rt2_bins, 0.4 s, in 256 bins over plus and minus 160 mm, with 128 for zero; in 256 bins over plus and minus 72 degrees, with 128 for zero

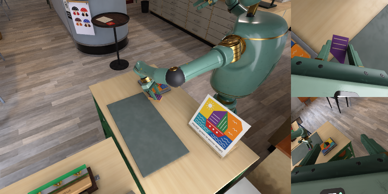R 417 -129 479, 65 57 -50, 61 -79 -12, 110. L 347 431 93, -52 -10 -85, -19 98 0, 44. Base. Camera -83 1096 849, 44 -56 -70, -79 -61 -1

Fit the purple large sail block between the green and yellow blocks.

0 128 128 128 128 128 128 0 190 69 123 128 129 180 163 128 128 128
